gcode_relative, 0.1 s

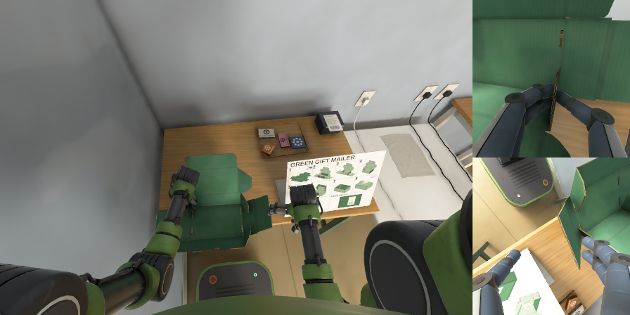R 326 -220 138, 14 37 -92, 35 85 39, 95, tips 0 -57 145, 12 55 147, -12 56 147. L 429 168 64, -16 -18 -97, 3 98 -19, 0, tips 0 13 141, 12 0 144, -12 0 143. Base. Camera 97 -8 1023, 51 -5 -86, -10 -99 0

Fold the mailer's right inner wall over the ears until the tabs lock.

T1 G91 G1 X-0.5 Y-3.5 Z-1.9 A0.0 B0.0 C0.0 S95.6
